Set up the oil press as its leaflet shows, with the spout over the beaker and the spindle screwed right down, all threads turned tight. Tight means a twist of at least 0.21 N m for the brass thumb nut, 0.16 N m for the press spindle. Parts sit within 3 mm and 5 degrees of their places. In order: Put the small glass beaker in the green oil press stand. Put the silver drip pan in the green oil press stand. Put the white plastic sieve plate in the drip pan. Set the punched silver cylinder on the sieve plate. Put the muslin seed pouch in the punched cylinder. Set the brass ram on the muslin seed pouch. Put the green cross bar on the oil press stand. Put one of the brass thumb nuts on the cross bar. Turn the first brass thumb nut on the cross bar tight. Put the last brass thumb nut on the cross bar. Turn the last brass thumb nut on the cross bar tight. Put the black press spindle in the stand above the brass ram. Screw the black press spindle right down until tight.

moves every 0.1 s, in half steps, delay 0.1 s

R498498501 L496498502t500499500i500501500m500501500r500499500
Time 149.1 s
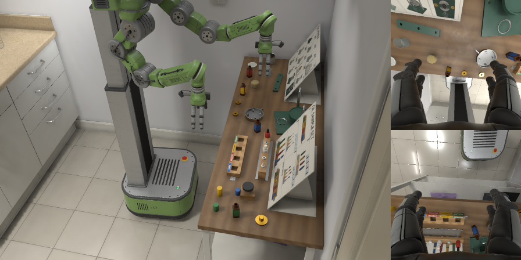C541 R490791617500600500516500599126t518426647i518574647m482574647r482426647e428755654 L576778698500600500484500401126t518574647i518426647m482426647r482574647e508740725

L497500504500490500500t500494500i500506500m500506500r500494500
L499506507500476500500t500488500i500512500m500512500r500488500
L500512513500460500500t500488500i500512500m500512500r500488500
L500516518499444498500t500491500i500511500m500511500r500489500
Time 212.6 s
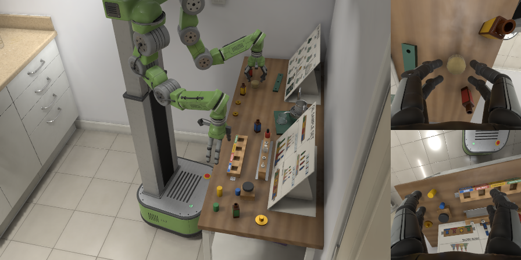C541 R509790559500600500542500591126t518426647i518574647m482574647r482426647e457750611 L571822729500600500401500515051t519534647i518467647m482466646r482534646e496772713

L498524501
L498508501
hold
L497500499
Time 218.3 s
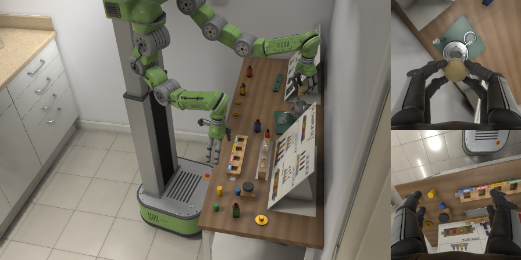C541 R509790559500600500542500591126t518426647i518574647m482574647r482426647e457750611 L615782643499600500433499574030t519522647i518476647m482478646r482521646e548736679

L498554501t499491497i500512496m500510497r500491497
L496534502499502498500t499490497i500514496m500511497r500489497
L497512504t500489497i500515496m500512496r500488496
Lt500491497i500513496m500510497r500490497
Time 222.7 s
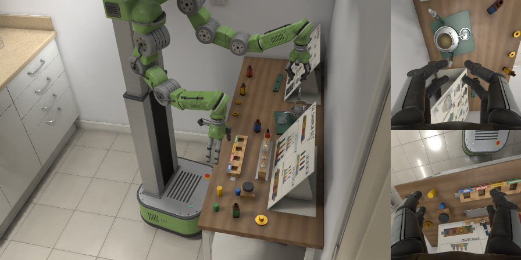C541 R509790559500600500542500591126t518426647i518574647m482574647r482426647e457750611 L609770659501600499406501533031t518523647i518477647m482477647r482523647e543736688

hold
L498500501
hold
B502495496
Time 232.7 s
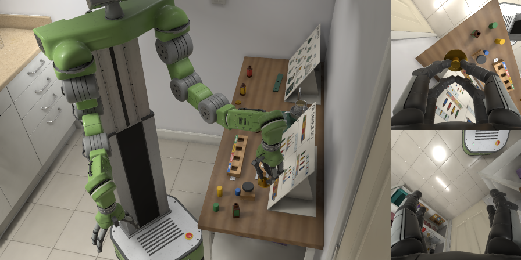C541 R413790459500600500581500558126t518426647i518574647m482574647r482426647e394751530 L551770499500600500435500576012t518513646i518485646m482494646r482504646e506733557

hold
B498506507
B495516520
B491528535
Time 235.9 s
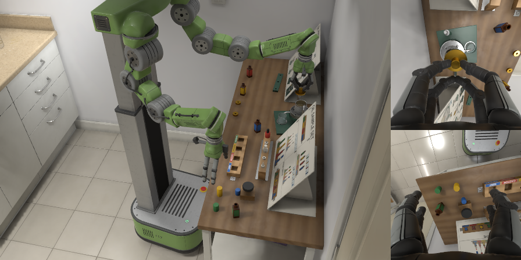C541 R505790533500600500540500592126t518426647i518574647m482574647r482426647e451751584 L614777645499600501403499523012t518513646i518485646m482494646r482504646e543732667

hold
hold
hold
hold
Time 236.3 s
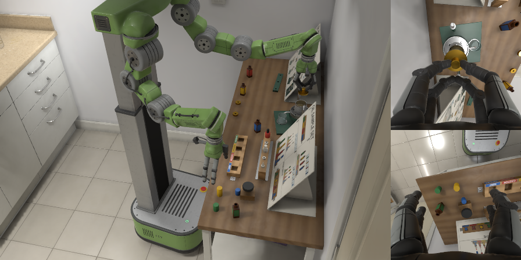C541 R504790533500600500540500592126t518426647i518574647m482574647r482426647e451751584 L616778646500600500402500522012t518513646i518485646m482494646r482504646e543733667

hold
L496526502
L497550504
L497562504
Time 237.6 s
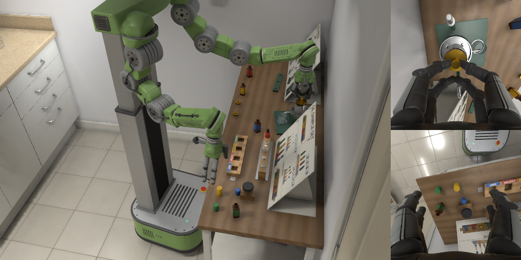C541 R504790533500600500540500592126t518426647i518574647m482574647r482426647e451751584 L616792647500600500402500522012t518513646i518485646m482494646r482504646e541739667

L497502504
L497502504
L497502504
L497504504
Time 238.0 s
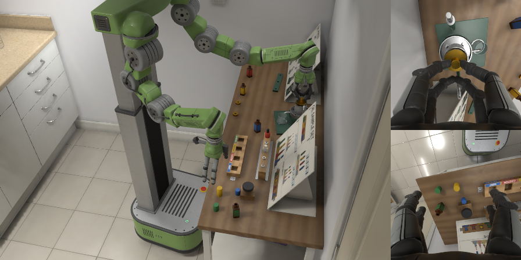C541 R504790533500600500540500592126t518426647i518574647m482574647r482426647e451751584 L616793647500600500402500522012t518513646i518485646m482494646r482504646e541740668

L498506501
L498506501498498501500
L498506501
L496508502
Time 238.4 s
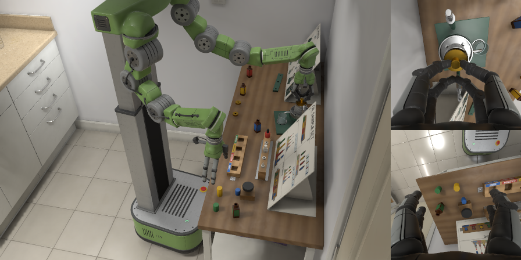C541 R504790533500600500540500592126t518426647i518574647m482574647r482426647e451751584 L616795647499600500402500521012t518513646i518485646m482494646r482504646e542740668

L496506502
L496506502
L498506501
L498506501
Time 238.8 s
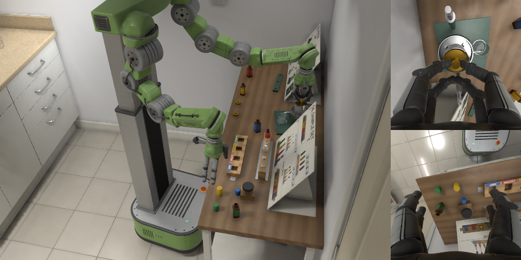C541 R504790533500600500540500592126t518426647i518574647m482574647r482426647e451751584 L616797648500600500402500521012t518513646i518485646m482494646r482504646e541741668

L497506499
hold
hold
hold
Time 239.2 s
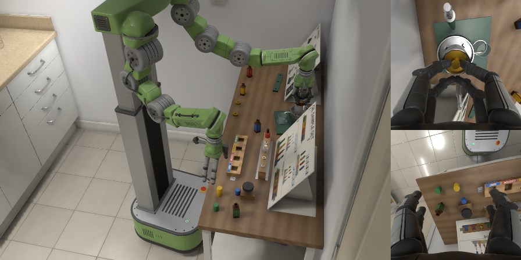C541 R504790533500600500540500592126t518426647i518574647m482574647r482426647e451751584 L616799647500600500402500521012t518513646i518485646m482494646r482504646e541741668

L496498502
Lt500491496i500513495m500512494r500488494
Lt500497499i500504499m500504499r500496499
Lt500501500i500499500m500499500r500501500
Lt500501500i500499500m500499500r500501500
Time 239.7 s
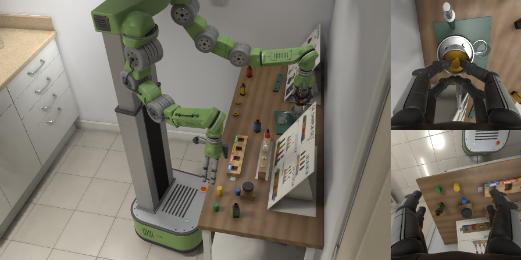C541 R504790533500600500540500592126t518426647i518574647m482574647r482426647e451751584 L616799647500600500402500521015t518514647i518484647m482492646r482505647e541741668

Lt500502500i500498500m500498500r500502500
Lt500502500i500498500m500498500r500502500
L498496501t500505500i500495500m500494500r500506500
L498488501t500503500m500492500r500511500
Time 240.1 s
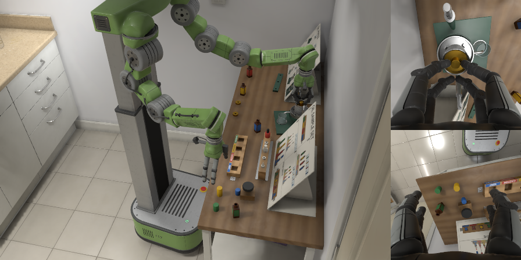C541 R504790533500600500540500592126t518426647i518574647m482574647r482426647e451751584 L616798647500600500402500521020t518517647i518482647m482490646r482508647e541741668

L498478501t500501500
L496470502t500499500i500499500m500495500
L496470502i500502500
L498480501i500504500
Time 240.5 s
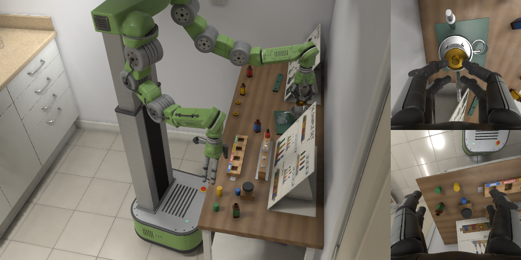C541 R504790533500600500540500592126t518426647i518574647m482574647r482426647e451751584 L616793647500600500402500521023t518518647i518479647m482483646r482518647e541740668

L498492501
hold
hold
L498476501t500505500i500495500m500494500r500506500
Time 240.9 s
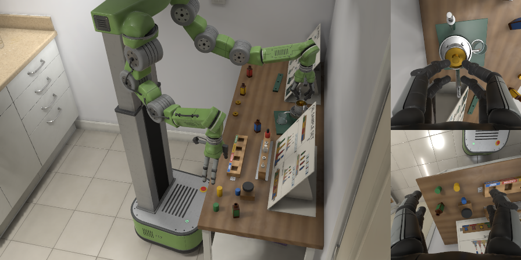C541 R504790533500600500540500592126t518426647i518574647m482574647r482426647e451751584 L616792647499600500402499521020t518518647i518482647m482482646r482518647e542739668

L497452508t500511500i500489500m500489500r500511500
L492444538501502497500t500511500i500488500m500489500r500511500
L486452572500504500500m500492500r500508500
L484472602501504502500
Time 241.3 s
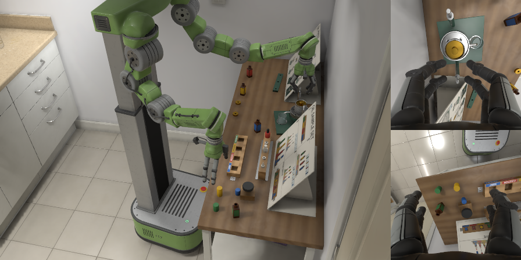C541 R504790532500600500540500592126t518426647i518574647m482574647r482426647e451751584 L614782655501600500403501522042t518529647i518471647m482472646r482528647e540738671

L485490622501506502500
L483502627501506502500
L482510625501506502500
L482530621
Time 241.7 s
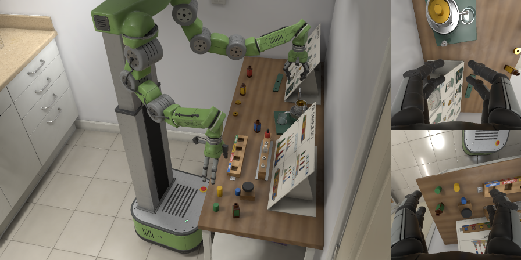C541 R504790533500600500540500592126t518426647i518574647m482574647r482426647e451751584 L611782681500600499404500526044t518530647i518470647m482470646r482530647e536740683

L483550614502504499500
L485562608502504499500e483522542
L484566606500504500500
L483566605500506500500
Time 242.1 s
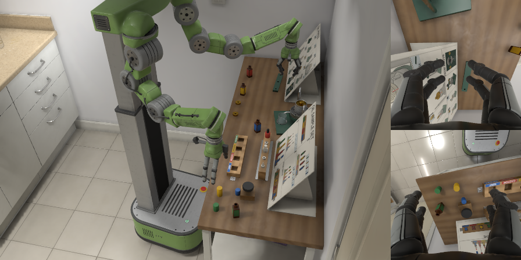C541 R504790533500600500540500592126t518426647i518574647m482574647r482426647e451750584 L607796708500600499405500530044t518530647i518470647m482470646r482530647e533744693

L483566605502506499500
L486562601502504499500
L486556594502504499500
L488544575
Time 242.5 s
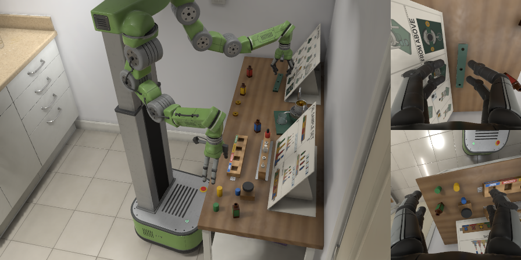C541 R504790533500600500540500592126t518426647i518574647m482574647r482426647e451751584 L605808727499600499406500533044t518530647i518470647m482470646r482530647e532747702

L491530554
L494516528
L496504509
L497500499
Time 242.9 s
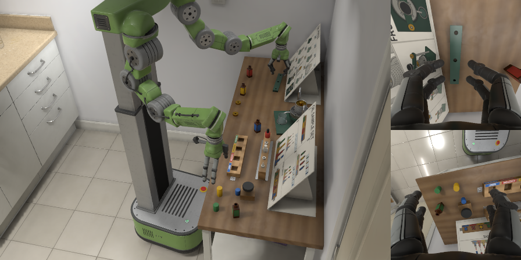C541 R504790533500600500540500592126t518426647i518574647m482574647r482426647e451751584 L604813734500600499406500533044t518530647i518470647m482470646r482530647e532747706

hold
hold
hold
L499512498500502500500
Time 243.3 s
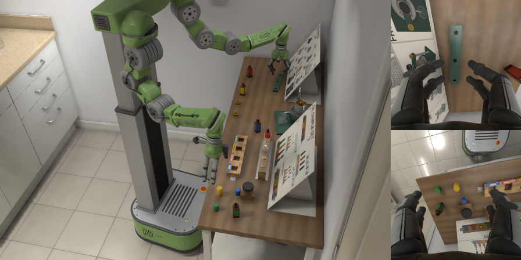C541 R504790533500600500540500592126t518426647i518574647m482574647r482426647e451751584 L604813734500600500406500533044t518530647i518470647m482470646r482530647e532747706

L501528497
L503532496
L501530497
L497520499
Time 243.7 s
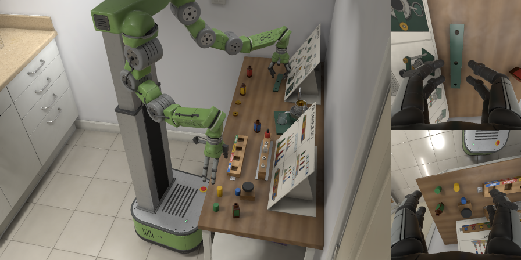C541 R504790533500600500540500592126t518426647i518574647m482574647r482426647e451751584 L605821734499600500406500534044t518530647i518470647m482470646r482530647e534747706

hold
L497498499
hold
L497498499
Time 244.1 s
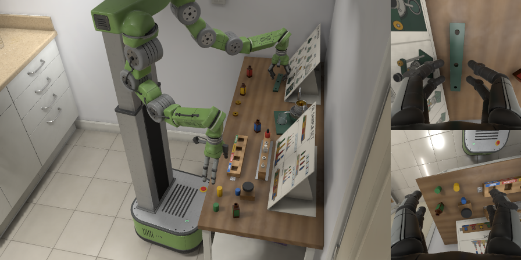C541 R504790533500600500540500592126t518426647i518574647m482574647r482426647e451751584 L605821734500600500406500534044t518530647i518470647m482470646r482530647e533748706

hold
hold
L497514499
L497530499
L496536497
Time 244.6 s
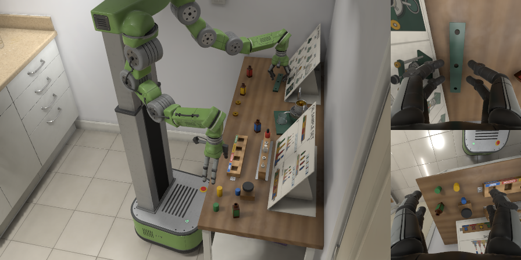C541 R504790533500600500540500592126t518426647i518574647m482574647r482426647e451751584 L605826734500600500406500534044t518530647i518470647m482470646r482530647e534748706

L497532499
L497520499
L498506501
hold
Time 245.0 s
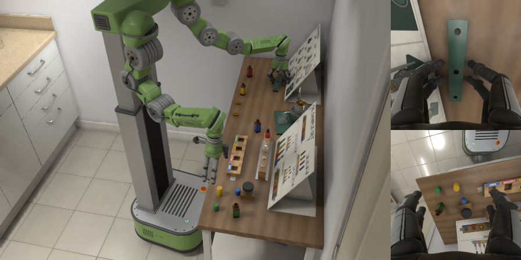C541 R504790533500600500540500592126t518426647i518574647m482574647r482426647e451751584 L605829734500600500406500534044t518530647i518470647m482470646r482530647e535748706

hold
hold
L497500499500502500500t500497500i500503500m500503500r500497500
Lt500495500i500506500m500505500r500495500
Lt500495500
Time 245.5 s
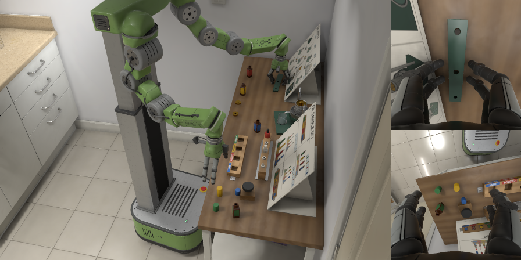C541 R504790533500600500540500592126t518426647i518574647m482574647r482426647e451751584 L605829734500600500406500535043t518529647i518470647m482471646r482529647e535748706

Lt500495500i500506500m500505500r500495500
Lt500495500i500506500m500505500r500495500
Lt500495500i500506500r500495500
Lt500495500i500506500m500505500r500495500
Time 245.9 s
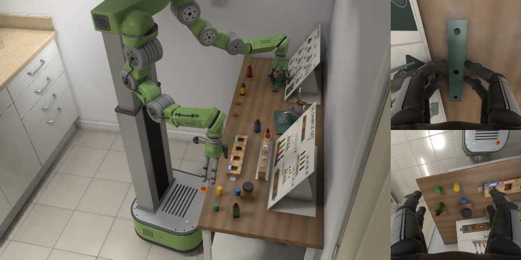C541 R504790533500600500540500592126t518426647i518574647m482574647r482426647e451751584 L605829734500600500406500535030t518523647i518476647m482477646r482524647e535748706

Lt500500499i500506500m500505500r500495500
Lt500498499i500503499m500501499r500498499
Lt500492497i500510496m500508497r500491497
L497502499500498500500t500486496i500516494m500515495r500483494
L497500499t500484495i500521492m500520493r500479492
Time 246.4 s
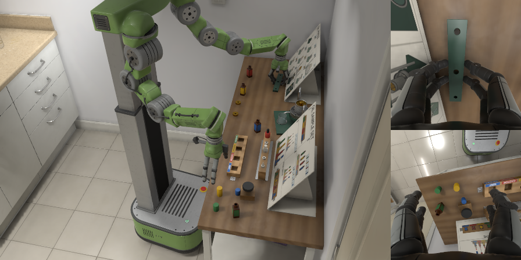C541 R504790533500600500540500592126t518426647i518574647m482574647r482426647e451751584 L605830734500600500406500534025t518521646i518479646m482479646r482521646e535748706

Lm500519493
Lr500481493
L497496499
L497478499
L497456499
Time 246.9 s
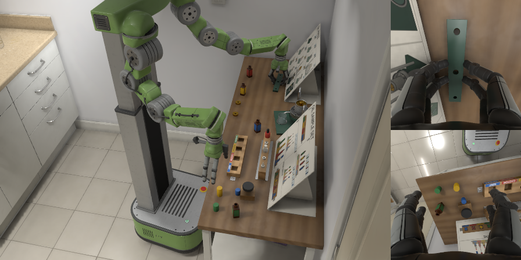C541 R505790533500600500540500592126t518426647i518574647m482574647r482426647e451751584 L604828734500600499406500534024t518520647i518479646m482480646r482520646e534748706

L500436500
L497426499
L497424499
L500426500
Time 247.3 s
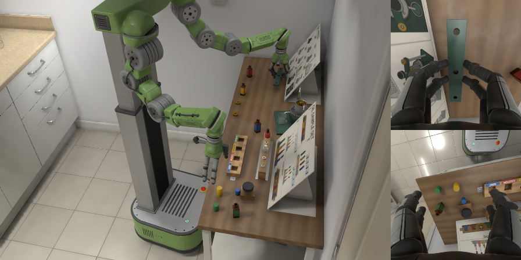C541 R504790533500600500540500592126t518426647i518574647m482574647r482426647e451751584 L604815734500600500406500534024t518520647i518479646m482480646r482520646e532748705

L500426500
L503418496
L514408484500490500500
L527396469500480500500
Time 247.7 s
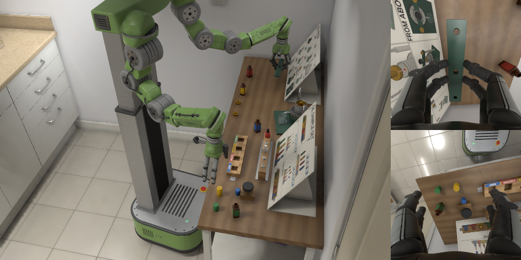C541 R505790533500600500540500592126t518426647i518574647m482574647r482426647e451751584 L606797732500600500404500529024t518520647i518479646m482480646r482520646e533744705

L539390456500472500500
L545388451500468500500
L547394450500466500500
L545406451500468500500
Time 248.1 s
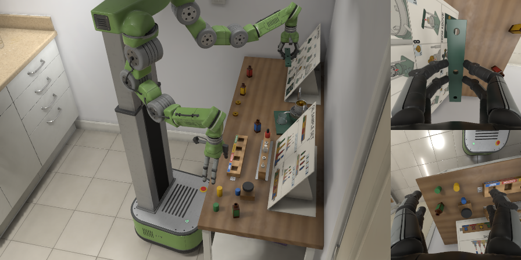C541 R505790533500600500540500592126t518426647i518574647m482574647r482426647e451751584 L615777723501600500400501509024t518520647i518479646m482480646r482520646e542732702

L540438455500470500500
L534468461500474500500
L519486475500484500500
L504492491499494498500
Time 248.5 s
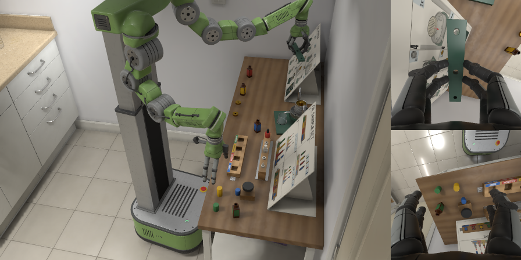C541 R505790533500600500540500592126t518426647i518574647m482574647r482426647e451751584 L623770715500600500400500491024t518520647i518479646m482480646r482520646e549725699

hold
hold
hold
hold
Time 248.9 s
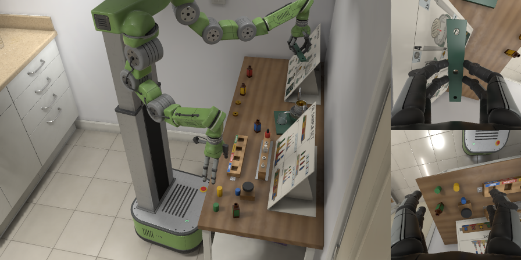C541 R504790533500600500540500592126t518426647i518574647m482574647r482426647e451751584 L623770715500600500400500491024t518520647i518479646m482480646r482520646e549725700

L496494496
hold
L495494498
hold
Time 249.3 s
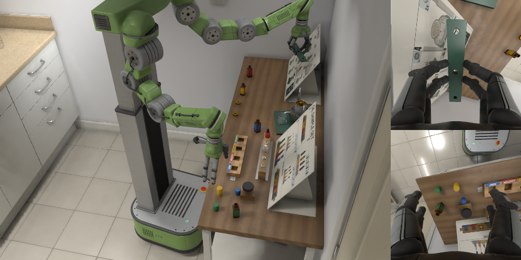C541 R505790533500600500540500592126t518426647i518574647m482574647r482426647e451751584 L623770715500600500400500491024t518520647i518479646m482480646r482520646e549726699

hold
hold
B500497498
B501486492
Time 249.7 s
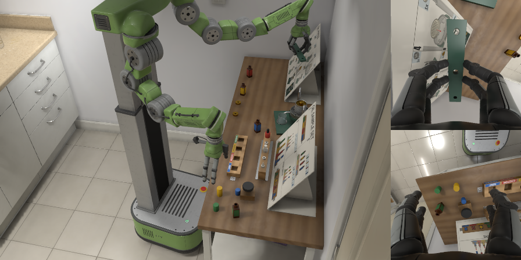C541 R504790533500600500541500591126t518426647i518574647m482574647r482426647e451751583 L623770715500600500400500491024t518520647i518479646m482480646r482520646e549726699

B502471483
B502458475
B502449469
B502444466
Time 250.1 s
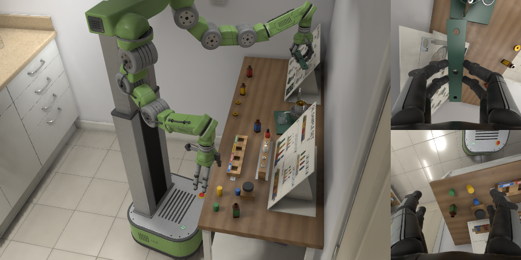C541 R487790510500600500548500588126t518426647i518574647m482574647r482426647e441751567 L621770681500600500400500499024t518520647i518479646m482480646r482520646e546726676

B502444466
B502449469
B501459475
B501473483
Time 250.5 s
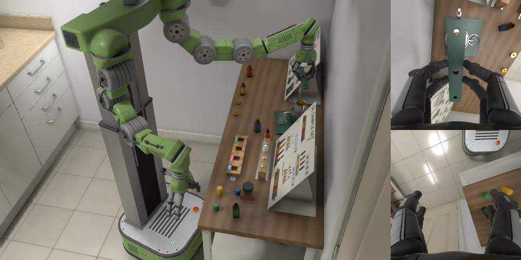C541 R468791488500600501555499584126t518426647i518574647m482574647r482426647e425751548 L614769648501600501400501507024t518520647i518479646m482480646r482520646e540726647

B500487492
hold
hold
hold
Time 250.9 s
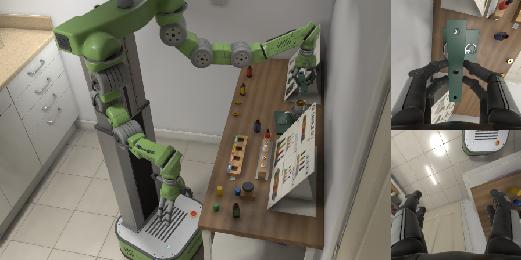C541 R466790487500600500556500583126t518426647i518574647m482574647r482426647e422750546 L614770645500600500400500508024t518520647i518479646m482480646r482520646e539726642

hold
hold
hold
hold
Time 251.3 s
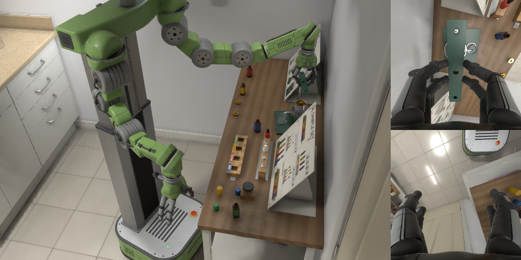C541 R466790486500600500556500583126t518426647i518574647m482574647r482426647e422751545 L614769644500600500400500508024t518520647i518479646m482480646r482520646e539726642

hold
hold
L501522497
L503548492
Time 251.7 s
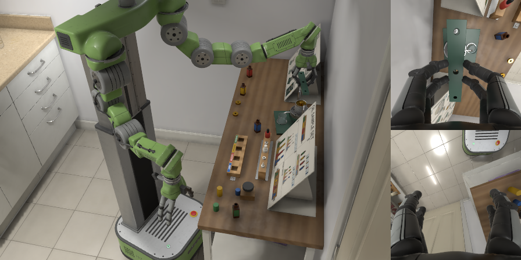C541 R466790486500600500556500583126t518426647i518574647m482574647r482426647e422751545 L615774644500600500400500508024t518520647i518479646m482480646r482520646e539727642

L500560491
L499556494
L496534497
L496510500
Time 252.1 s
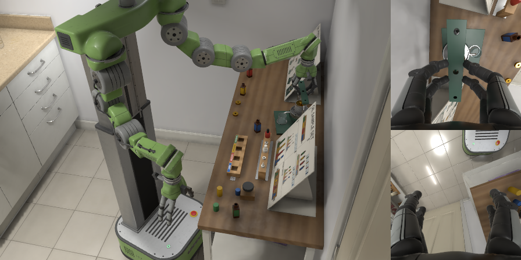C541 R466790486500600500556500583126t518426647i518574647m482574647r482426647e422751545 L615784643500600500400500508024t518520647i518479646m482480646r482520646e538732642

hold
hold
hold
hold
hold
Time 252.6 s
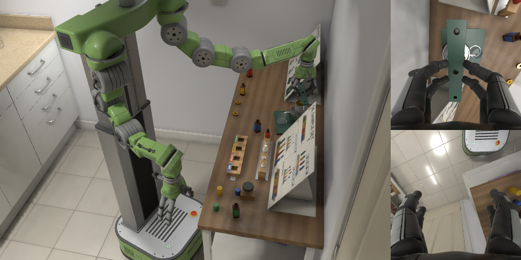C541 R466790486500600500556500583126t518426647i518574647m482574647r482426647e422751545 L615784643500600500400500508024t518520647i518479646m482480646r482520646e538732642

hold
L496494497
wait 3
L495496498
L495500498
L495504498
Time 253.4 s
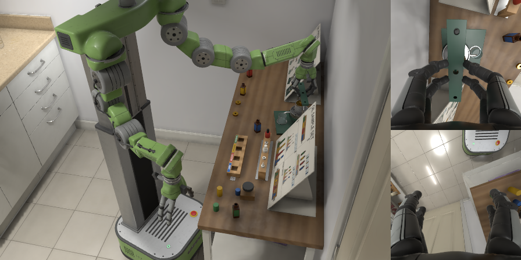C541 R466790486500600500556500583126t518426647i518574647m482574647r482426647e422751545 L615785643500600500400500508024t518520647i518479646m482480646r482520646e538732641

L495504498
L495504498
L497504499
L497504499
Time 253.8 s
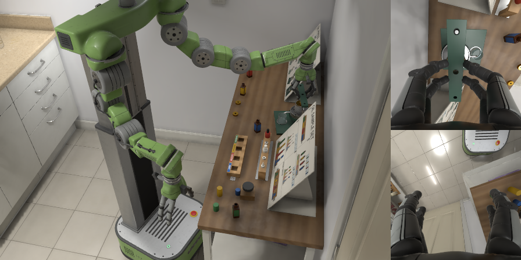C541 R466790486500600500556500583126t518426647i518574647m482574647r482426647e422751545 L615787643500600500400500508024t518520647i518479646m482480646r482520646e538733641

L496504500
L496504500
L496504500
L497504499
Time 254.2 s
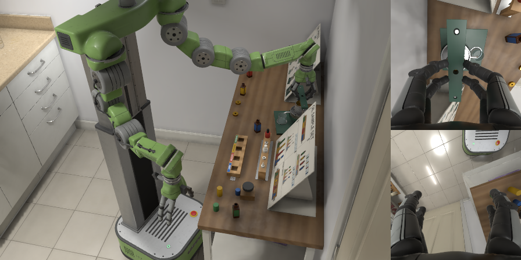C541 R466790486500600500556500583126t518426647i518574647m482574647r482426647e422751545 L615790643500600500400500508024t518520647i518479646m482480646r482520646e537734641

L497504499
L496504500m500520492r500482493
L496504500
L496506500
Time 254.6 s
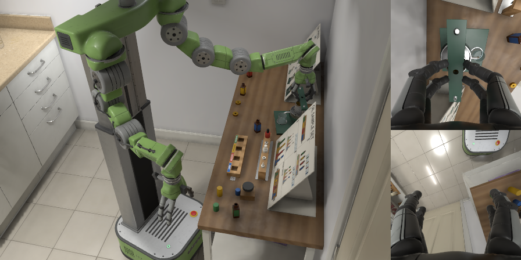C541 R466790486500600500556500583126t518426647i518574647m482574647r482426647e422751545 L615792643500600500400500508024t518520647i518479646m482480646r482520646e537735641

L497504499
L496502497
hold
L496496500
